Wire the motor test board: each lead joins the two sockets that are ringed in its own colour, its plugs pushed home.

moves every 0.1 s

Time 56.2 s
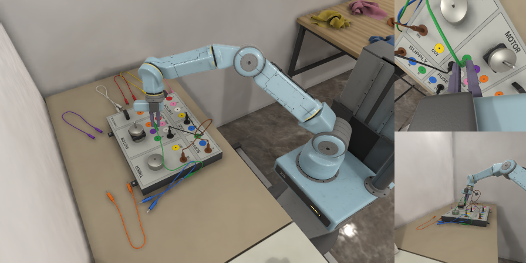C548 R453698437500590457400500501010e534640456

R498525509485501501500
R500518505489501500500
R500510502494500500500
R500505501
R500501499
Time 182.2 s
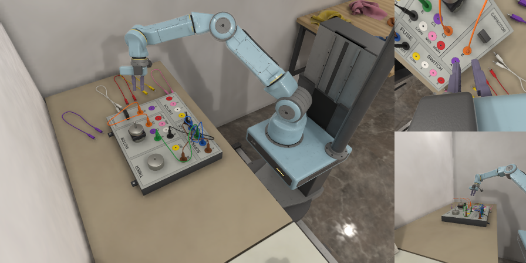C548 R434689479497590457400498503020e517635505

R523489461511500500500
R524495459511500499500e516472476
R524499458511500499500
R523501461511500500500
R518501469509500500500
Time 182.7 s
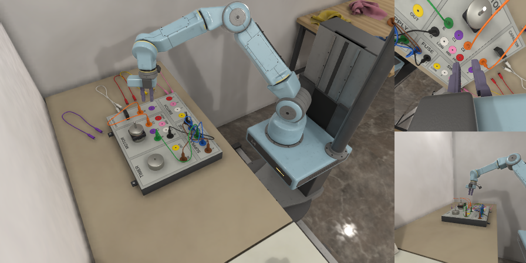C548 R447686458497597476400498503020e526620491

R511500481506500500500
R505501492503500499500
hold
hold
hold
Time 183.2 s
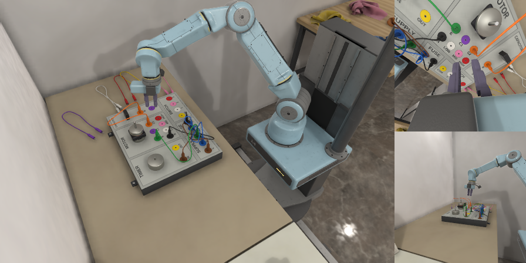C548 R450687453498598482400498503020e527617486

hold
B500495500
B500484500
B500472500
B500461500
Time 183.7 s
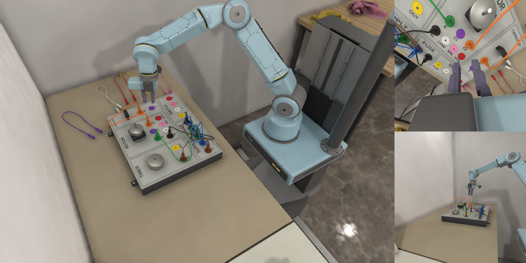C548 R446687460498598482400498503020e524617492

B500453500
B500446500
B500441500
B500437500
B499436500
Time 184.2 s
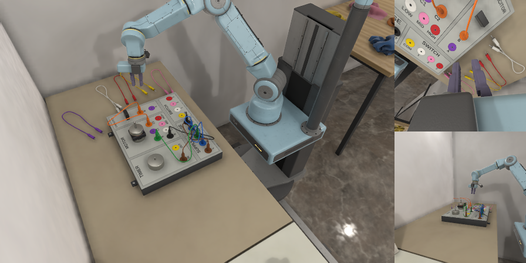C548 R431687487498598482400498503020e509617518

B499438500
B501441500
R499500500 B501446500
B499453500
B499462500
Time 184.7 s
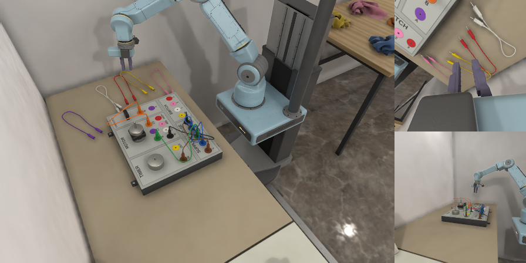C548 R417686513498598482400498503020e494617545

B500473500
B500485500
hold
hold
hold
